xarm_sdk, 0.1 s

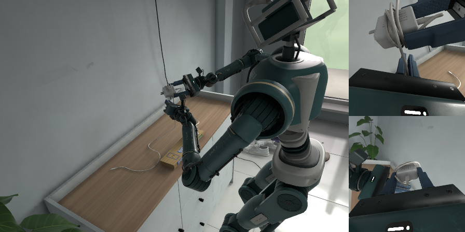R 525 -23 309, 56 83 -2, 71 -46 54, 53. L 559 -15 239, 85 -53 1, -47 -76 -45, 6. Base. Camera -104 895 809, 49 -71 -50, -84 -53 -8
right.set_servo_cartesian([525.4, -22.7, 308.9, 92.5, -57.5, 143.9])
right.set_gripper_position(406)
left.set_servo_cartesian([558.9, -15.5, 239.0, -88.2, -63.5, -123.6])
left.set_gripper_position(49)
base.move(0.0, 0.0, 0.0)

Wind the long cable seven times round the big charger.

right.set_servo_cartesian([526.2, -22.2, 309.9, 103.4, -83.7, 132.4])
right.set_gripper_position(338)
left.set_servo_cartesian([558.8, -15.3, 239.1, -87.7, -63.1, -124.1])
left.set_gripper_position(63)
